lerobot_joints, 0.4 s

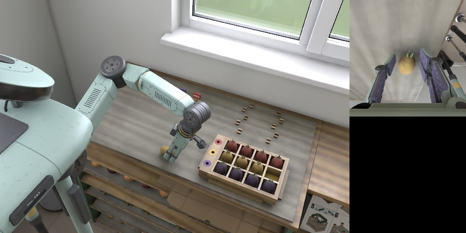R joints -7 110 85 112 64 106 -18, 498 -266 45, -1 34 -94, -100 -4 0, 50. Torso joints 563. Base. Camera -210 -618 1014, 64 31 -70, 44 -90 0
{"j1.pos": -6.9, "j2.pos": 109.5, "j3.pos": 85.4, "j4.pos": 112.2, "j5.pos": 63.9, "j6.pos": 105.9, "j7.pos": -18.4, "grip.pos": 42, "t1.pos": 562.6, "forward.pos": 0.0, "left.pos": 0.0, "turn_left.pos": 0.0}

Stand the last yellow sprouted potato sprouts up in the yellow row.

{"j1.pos": -7.0, "j2.pos": 109.2, "j3.pos": 85.8, "j4.pos": 112.6, "j5.pos": 64.2, "j6.pos": 105.6, "j7.pos": -18.5, "grip.pos": 22, "t1.pos": 562.6, "forward.pos": 0.0, "left.pos": 0.0, "turn_left.pos": 0.0}
